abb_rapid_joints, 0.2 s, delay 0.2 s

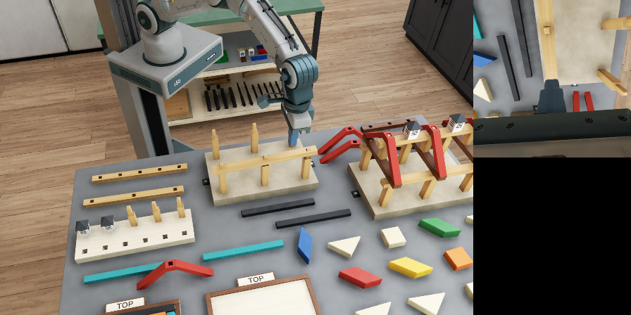R joints 4 58 -28 54 24 73 107, 710 -185 1045, -1 -1 -100, -72 69 0, 0. Torso joints 611. Base. Camera 1062 -903 1816, -42 55 -73, 82 58 -4
MoveAbsJ [3.9,57.6,-27.6,53.9,23.5,73.4,107.1], vmax, fine, tool0;
g_MoveTo 0.0;
Set_torso [610.8];
Set_base [0.0,0.0,0.0];

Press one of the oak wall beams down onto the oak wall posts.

MoveAbsJ [3.3,61.5,-27.1,48.8,23.9,74.4,109.9], vmax, fine, tool0;
